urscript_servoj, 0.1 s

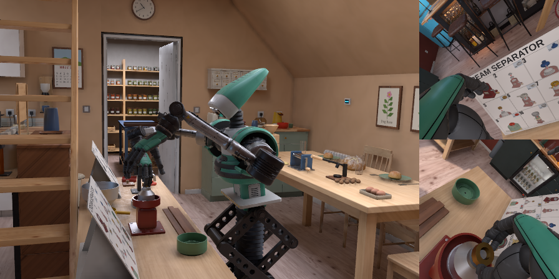R joints 103 37 -90 100 118 -63 -42, 444 4 205, 1 1 -100, -15 99 1, 28, tips 15 25 124, 24 69 125, 6 67 124, -10 43 56, -22 41 51. L joints 82 79 -45 109 74 -90 36, 489 391 330, 0 0 -100, -98 -20 0, 96, tips 15 12 123, 21 -106 124, 4 -106 125, -13 -107 122, -28 -104 102. Torso joints 242. Base. Camera 627 1655 598, -26 -96 -12, -96 26 2
servoj([1.7966, 0.6496, -1.5783, 1.7387, 2.0669, -1.0923, -0.7306]) # right
rq_move(180) # right
set_thumb([0.015, 0.025, 0.124]) # right
set_index([0.024, 0.069, 0.125]) # right
set_middle([0.006, 0.067, 0.124]) # right
set_ring([-0.010, 0.043, 0.056]) # right
set_little([-0.022, 0.041, 0.051]) # right
servoj([1.4267, 1.3807, -0.7774, 1.8987, 1.2866, -1.5764, 0.6254]) # left
rq_move(0) # left
set_thumb([0.015, 0.012, 0.123]) # left
set_index([0.021, -0.106, 0.124]) # left
set_middle([0.004, -0.106, 0.125]) # left
set_ring([-0.013, -0.107, 0.122]) # left
set_little([-0.028, -0.104, 0.102]) # left
set_torso([0.242])
set_base([0.000, 0.000, 0.0000])

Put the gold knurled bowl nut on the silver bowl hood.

servoj([1.9548, 0.7255, -1.7349, 1.9285, 1.8424, -0.8547, -0.1621]) # right
rq_move(219) # right
set_thumb([0.017, 0.043, 0.120]) # right
set_index([0.022, 0.058, 0.122]) # right
set_middle([0.006, 0.060, 0.122]) # right
set_little([-0.021, 0.041, 0.052]) # right
servoj([1.4267, 1.3804, -0.7772, 1.8959, 1.2864, -1.5760, 0.6229]) # left
set_base([0.000, 0.000, 0.0001])
